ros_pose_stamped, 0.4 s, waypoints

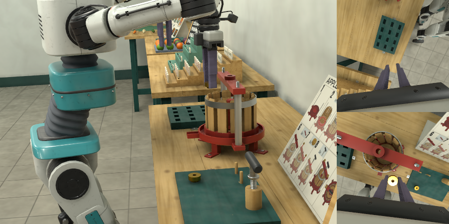R 418 -172 240, 0 0 -100, -5 -100 0, 33. L 451 400 304, 0 0 -100, -97 -23 0, 25. Base. Camera -140 -1562 554, 28 93 -26, 95 -30 -5
right_pose: {position: {x: 0.4179, y: -0.1717, z: 0.2397}, orientation: {x: 1.000, y: -0.025, z: -0.001, w: 0.000}}
right_gripper: {position: 0.0328}
left_pose: {position: {x: 0.4505, y: 0.4003, z: 0.3036}, orientation: {x: -0.785, y: 0.620, z: 0.000, w: 0.002}}
left_gripper: {position: 0.0248}
base: {forward: 0.0000, left: 0.0000, turn_left: 0.000}

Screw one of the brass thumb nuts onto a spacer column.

right_pose: {position: {x: 0.5035, y: -0.0426, z: 0.2858}, orientation: {x: 0.982, y: 0.188, z: 0.002, w: 0.000}}
right_gripper: {position: 0.0000}
left_pose: {position: {x: 0.4503, y: 0.4003, z: 0.3039}, orientation: {x: -0.785, y: 0.620, z: -0.001, w: 0.002}}
base: {forward: 0.0002, left: 0.0001, turn_left: 0.000}
